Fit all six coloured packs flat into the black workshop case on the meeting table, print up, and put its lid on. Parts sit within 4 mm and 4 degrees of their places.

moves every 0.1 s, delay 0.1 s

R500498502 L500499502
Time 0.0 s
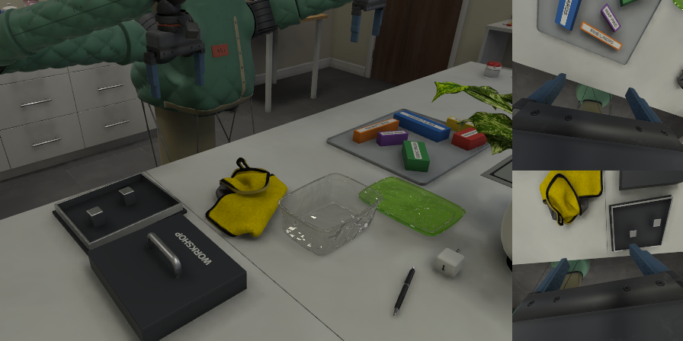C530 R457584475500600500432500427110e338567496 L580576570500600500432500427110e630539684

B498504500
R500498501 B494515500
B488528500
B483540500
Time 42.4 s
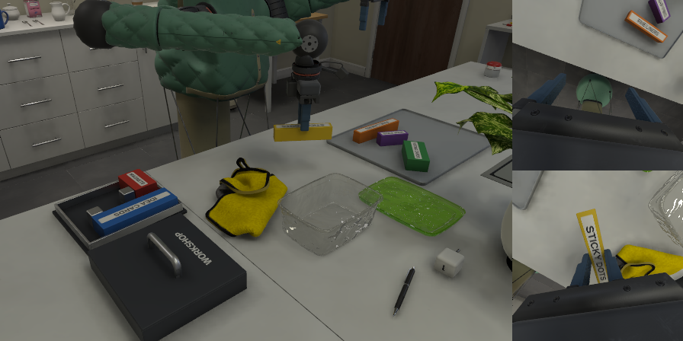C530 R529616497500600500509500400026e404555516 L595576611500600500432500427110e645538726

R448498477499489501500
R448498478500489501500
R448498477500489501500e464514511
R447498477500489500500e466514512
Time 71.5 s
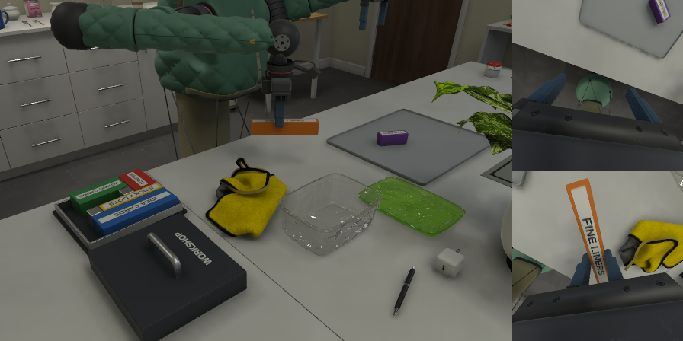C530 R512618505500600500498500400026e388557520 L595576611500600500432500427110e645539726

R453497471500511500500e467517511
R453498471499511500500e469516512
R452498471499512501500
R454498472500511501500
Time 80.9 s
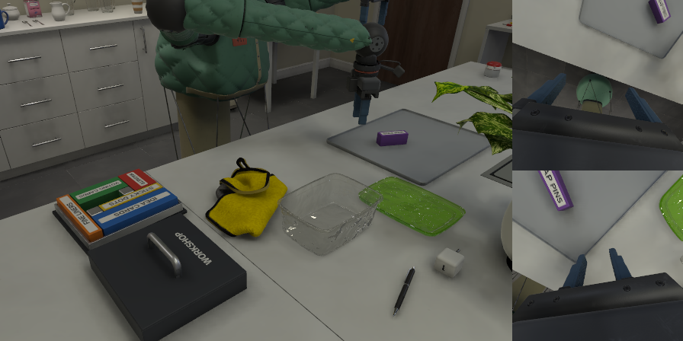C530 R575622526500600500510500400042e447545516 L595576611500600500432500427110e645538725

R548500527499494500500e558503512
R546502526500495500500e554507512
R541505523e549509512
R533508519500498499500e542511511
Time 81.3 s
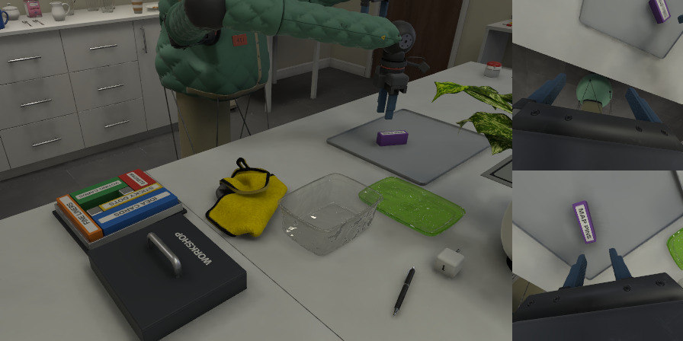C530 R593623536499600500517500401042e469544520 L595576611500600500432500427110e645538725

R522509513e530510508
R511509507
R505505502
R501503501
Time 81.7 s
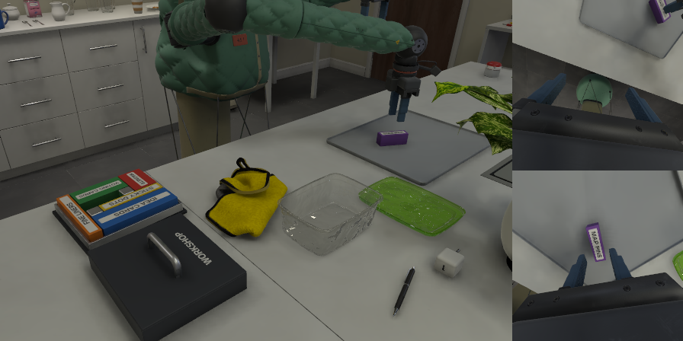C530 R604628541500600500519500402042e480546523 L596576611500600500432500427110e645538726

hold
hold
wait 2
R498499500
R497499499
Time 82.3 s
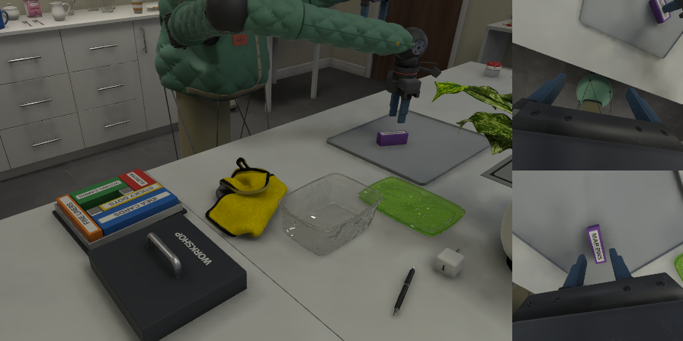C530 R604628542500600500519500402042e481547523 L596576611500600500432500427110e645538726

hold
hold
hold
R499505501
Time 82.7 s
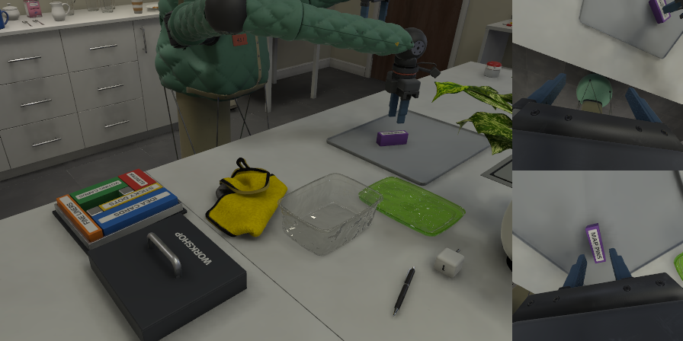C530 R604629541500600500519500402042e480547523 L595576611500600500432500427110e645538726

R499512501
R498521501
R498525501e510516500
R498522501e511514501
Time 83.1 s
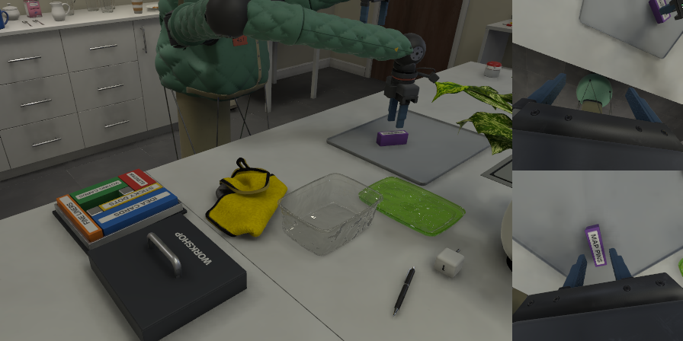C530 R604634541500600500519500402042e481550522 L596576611500600500432500427110e645538726

R500513501e509511501
R499505500
R499501500
hold
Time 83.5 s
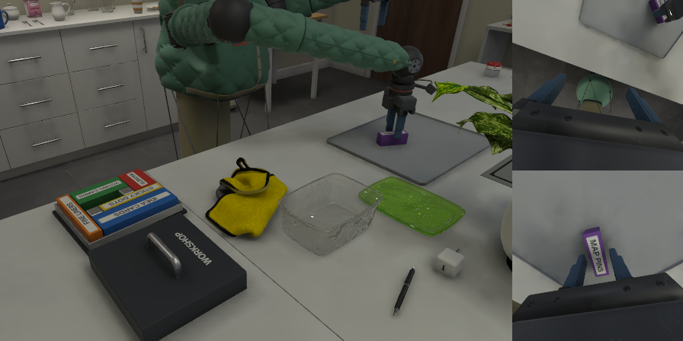C530 R603641542500600500519500402042e482553522 L596576611500600500432500427110e645538726

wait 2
R499499501500500500460
R499499501500500500460
R499498500500500500460
R499498500500500500460
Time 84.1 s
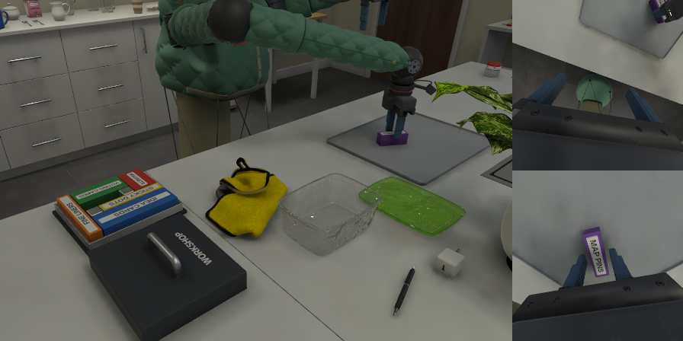C530 R604641542500600500519500402041e482553522 L596576611500600500432500427110e645538726

hold
hold
R499497500
R499491500
R498483500
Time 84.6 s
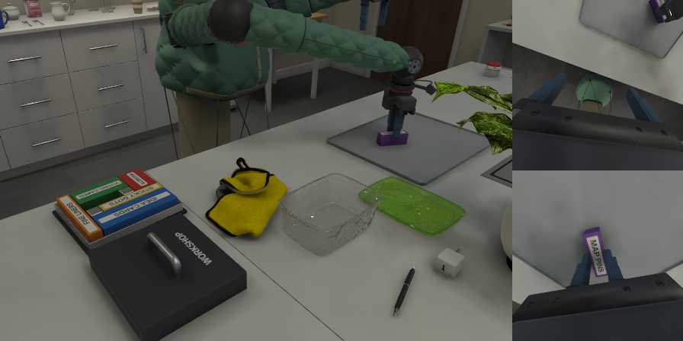C530 R604641542500600500519500402026e482553522 L596576611500600500432500427110e645538726

R496469499
R492458497e494485502
R481455491e484482499
R468460485500499500500e471486494
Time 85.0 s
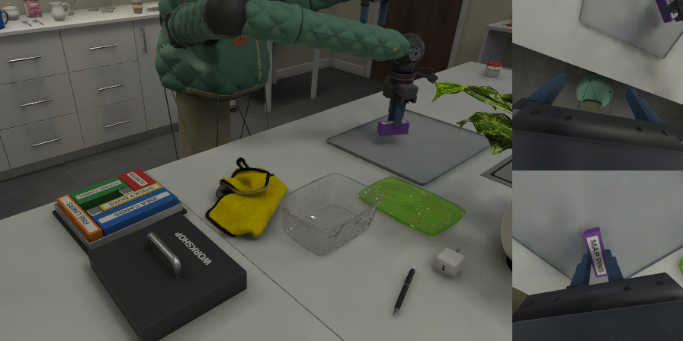C530 R603632541500600500519500402026e479548522 L596576611500600500432500427110e645538726

R458471479500497500500
R452481475500496500500
R450491474500496500500e455505488
R449495475500496501500e455506490
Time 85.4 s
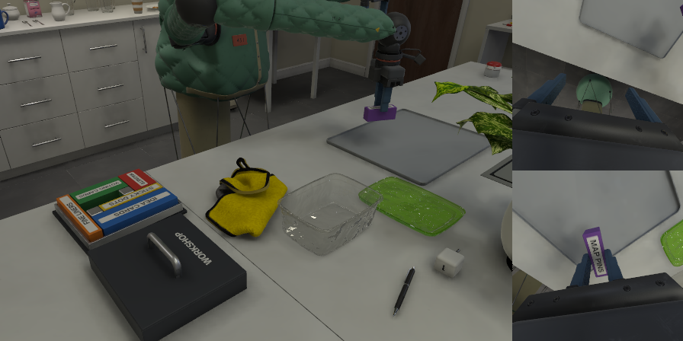C530 R586617533501600500522500403026e461543518 L595576611500600500432500427110e645538726

R450497476500495501500e456509491
R450498475500495501500e457509493
R450498475500496500500e456509495
R449498475500496500500e454512496
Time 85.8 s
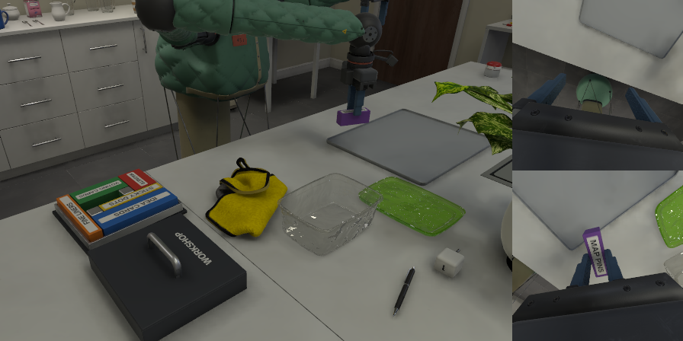C530 R565616523500600500529500404026e439545515 L595576611500600500432500427110e645538726

R449499476500496501500e456513498
R450499476500495501500e457513500
R451498475500495500500e459515501
R450497475500496500500e457515503
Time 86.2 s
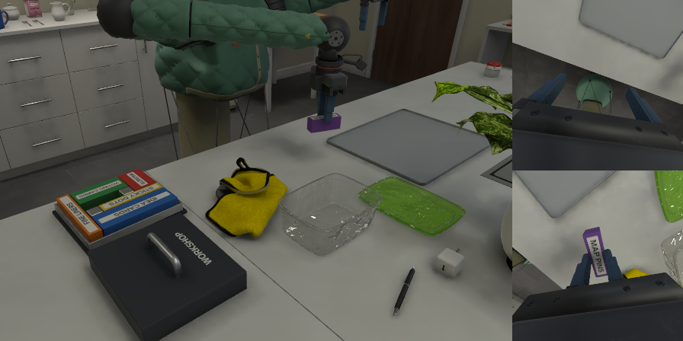C530 R543617512500600500535500406026e416549515 L595576611500600500432500427110e645538726

R450498476500496501500e459514505
R450499476500495501500e461516506
R450498475500495500500e460516508
R451498476500496500500e462516509
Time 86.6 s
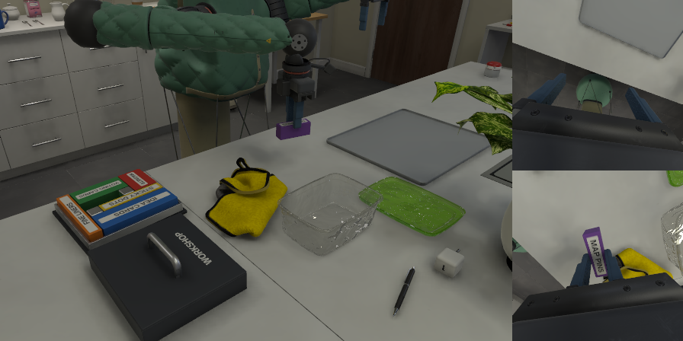C530 R521616501500600500542500409026e395556518 L595576611500600500432500427110e645538726

R450498476499496501500e464517510
R449498475499496501500e465517511
R449498476500496501500e467517512
R450498476500495500500e468517513
